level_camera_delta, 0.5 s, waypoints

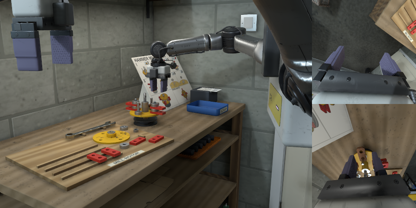R 9 265 1407, 0 100 0, 84 0 -55, 41. L -188 52 553, 0 100 0, 21 0 98, 94. Base. Camera 404, 0 23 97, 100 1 0

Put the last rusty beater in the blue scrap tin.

R484512495500500500500 L500501500
